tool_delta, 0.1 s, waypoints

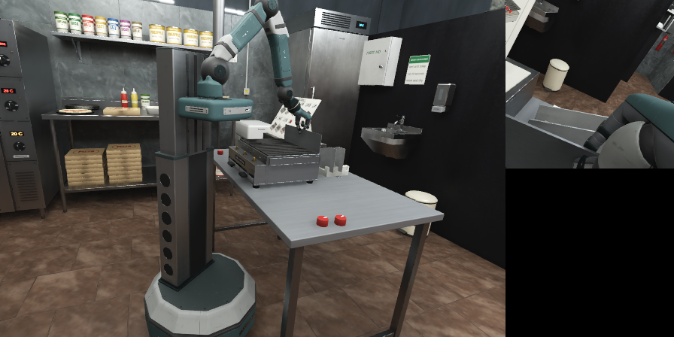R 263 204 1396, 2 96 27, 98 -7 18, 0, tips 15 40 124, 16 54 126, 6 45 62. Base. Camera 1205, 2 29 96, 100 -6 0

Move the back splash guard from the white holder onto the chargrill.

R499499502500500502501t500495500i500505499m500500501 B500500500
